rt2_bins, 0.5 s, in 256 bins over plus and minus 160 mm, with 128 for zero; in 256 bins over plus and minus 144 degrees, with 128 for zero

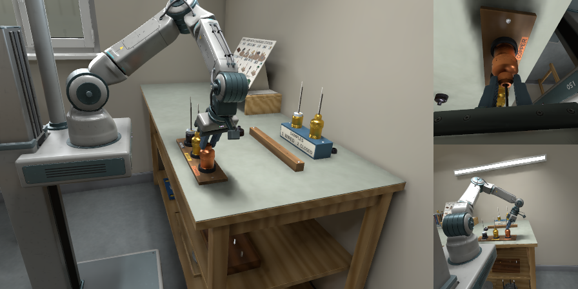R 401 -161 99, -13 49 -86, -96 -27 0, 24. Base. Camera 215 -931 432, 25 89 -39, 97 -26 2

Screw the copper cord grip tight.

0 127 129 128 128 128 124 222 128 128 128
